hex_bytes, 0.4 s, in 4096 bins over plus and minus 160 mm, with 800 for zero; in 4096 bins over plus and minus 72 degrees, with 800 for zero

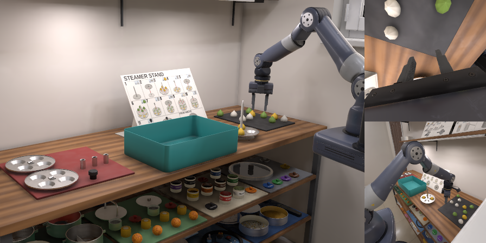R 381 445 1979, -1 100 0, 98 1 -20, 46. Base. Camera 543, 1 26 97, 100 -3 0

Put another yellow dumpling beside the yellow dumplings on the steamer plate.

B81A0781C8057FC656941800800800
